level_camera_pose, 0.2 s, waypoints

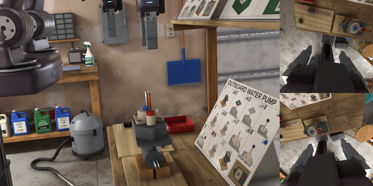R 20 77 912, 0 100 0, 12 0 -99, 94. L -107 55 1204, 0 100 0, 12 0 -99, 94. Base. Camera 533, -2 23 97, 100 7 0
R505519478500600500512500401094 L473514551500600500512500401094 B500500500

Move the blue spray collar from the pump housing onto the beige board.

B516490511
